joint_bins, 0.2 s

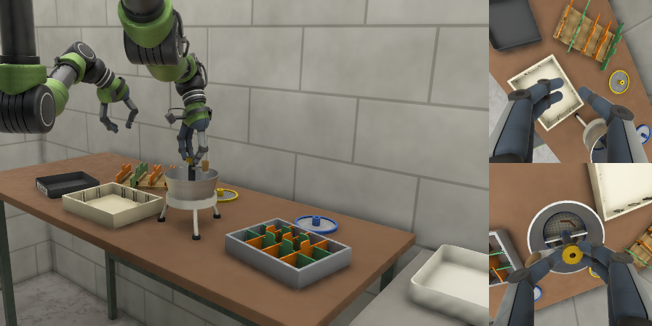R joints -51 47 37 -21 -107 -43, 482 239 200, -1 15 -99, -3 99 15, 21, tips 0 -18 144, 12 19 146, -12 20 147. L joints 54 -10 121 43 -78 103, 390 505 254, 28 26 -92, 92 -35 18, 22, tips 0 20 145, 12 -19 146, -12 -19 146. Torso joints 834. Base. Camera -127 -809 497, 58 77 -25, 80 -59 3

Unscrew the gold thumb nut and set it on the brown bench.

126 115 151 108 158 48 12 128 128 128 128 128 128 128 128 128 128 128 128 128 128 128 43 128 128 128 128 128 128 128 128 128 128 128 128 128
